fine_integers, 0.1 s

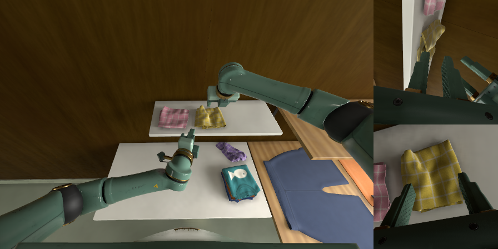R 595 -132 1272, 48 2 -88, 1 -100 -1, 61. L 471 -21 1214, 94 -25 -24, 24 -2 97, 19. Base. Head 0 48. Camera 91 0 1695, 67 0 -74, 0 -100 0
59466,-13159,127228,-30288,-68,-7734,6107,47094,-2117,121385,14899,11931,8870,1869,0,0,0,16,8363

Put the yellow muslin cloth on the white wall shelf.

60008,-12765,126973,-30255,-69,-7860,5807,47077,-2144,121382,14885,11921,8890,1869,26,-13,-1,14,8363
